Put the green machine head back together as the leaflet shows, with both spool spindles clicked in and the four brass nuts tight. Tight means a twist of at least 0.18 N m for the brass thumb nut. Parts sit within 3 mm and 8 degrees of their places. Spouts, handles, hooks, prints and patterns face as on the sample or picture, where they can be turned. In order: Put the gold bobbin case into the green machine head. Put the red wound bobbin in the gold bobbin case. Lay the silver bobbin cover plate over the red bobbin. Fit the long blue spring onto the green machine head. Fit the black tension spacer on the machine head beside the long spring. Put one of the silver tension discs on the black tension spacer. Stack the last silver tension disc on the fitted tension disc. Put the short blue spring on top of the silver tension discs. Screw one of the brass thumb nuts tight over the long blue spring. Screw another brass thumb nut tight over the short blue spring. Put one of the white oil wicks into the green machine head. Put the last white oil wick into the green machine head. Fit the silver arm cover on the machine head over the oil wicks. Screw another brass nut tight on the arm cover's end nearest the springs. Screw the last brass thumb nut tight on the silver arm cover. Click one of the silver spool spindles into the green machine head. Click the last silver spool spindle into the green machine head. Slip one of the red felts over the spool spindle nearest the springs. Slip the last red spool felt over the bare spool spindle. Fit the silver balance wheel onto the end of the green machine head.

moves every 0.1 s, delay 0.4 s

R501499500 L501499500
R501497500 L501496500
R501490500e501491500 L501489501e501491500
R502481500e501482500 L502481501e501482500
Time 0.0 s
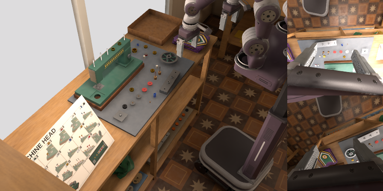C547 R609718576501600499427500431094e666622577 L549718525499600500427500431094e605619515

R502476500e501478500 L502476500e501478500
R502475501e502478500 L502475500e502479500
R501478501e500480500 L501478500e500480500
R501484500e498481500 L501483500e498480500
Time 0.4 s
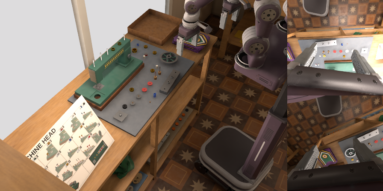C547 R609715576501600499427500431094e666620577 L549714525499600500427500431094e605618515

R501491500e497486500 L501491501e496485501
hold
hold
hold
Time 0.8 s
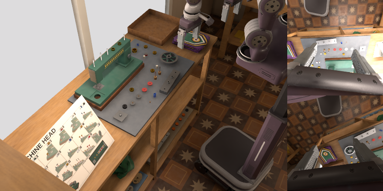C547 R609705576501600499427500431094e667611577 L549704525499600500427500431094e606609515

hold
hold
B501504500
B502513500
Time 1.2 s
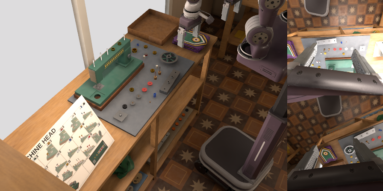C547 R609704576501600499427500431094e666607577 L549703525500600500427500431094e604605515

B505525500
B507537500
L494502495 B508546501
B509552501
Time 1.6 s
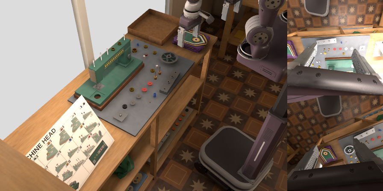C547 R609704576501600499427500431094e666607576 L549703525499600500427499431094e604605515

B511556500
B511558500
B510557500
B510554501
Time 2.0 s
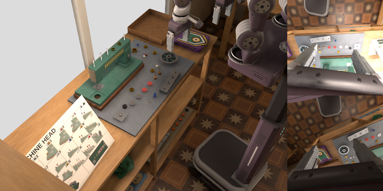C547 R597704568501600499427500431094e653607568 L537703517499600500427499431094e591605506

B509547501
B507538500
B505529500
B503517500
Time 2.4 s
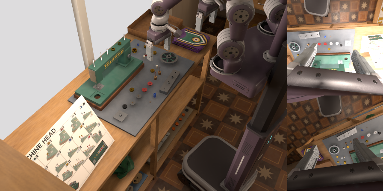C547 R572704552501600499427500431094e631607554 L512703500500600500427500431094e570605492

B501506501
B500500505
B501499511
B502499518
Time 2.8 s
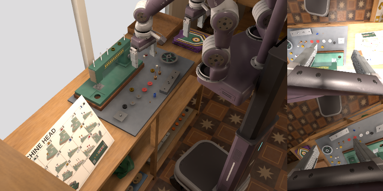C547 R558704544501600500428501431094e617607545 L499704492500600500428500431094e555605483

B502499526
B502499533
B503499540
B504498546
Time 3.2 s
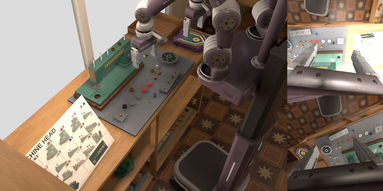C547 R558704543501600499429500430094e615607544 L499703490499600500429499430094e554605481

B504498551
B504498556
B505498562
B505497567
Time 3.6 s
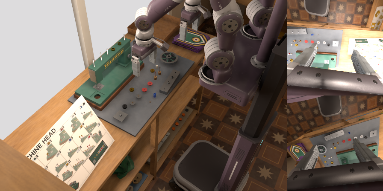C547 R552704536501600500437501422094e610607545 L500703477500600500437500422094e556605476

B505497571
B506497574
B506498577
B506498580
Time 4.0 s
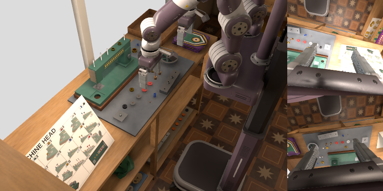C547 R546704527501600500452500412094e601607545 L505703460499600500452500412094e560605468

B506497581
B507497582
B507497582
B506497582
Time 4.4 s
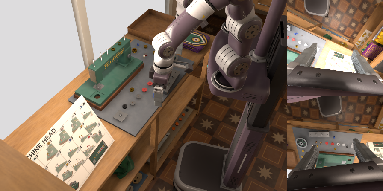C547 R541704513501600500474500403094e591607544 L516703438500600500474500403094e568605459

B506497581
B506497581
B506497578
B506498575
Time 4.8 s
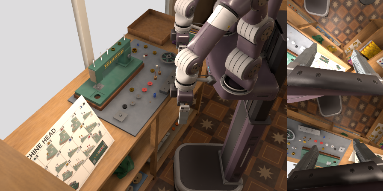C547 R539704499501600500496500400094e579607539 L532703420500600500496500400094e578605452

B506498572
B505497568
B505497564
B505498559
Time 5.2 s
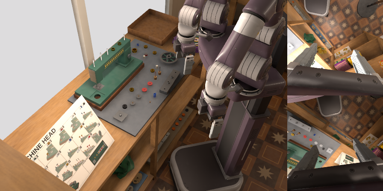C547 R541704481501600501523500403094e570607532 L555703404500600500523500403094e590605447

B504498554
B503498547
B503499541
B503499535
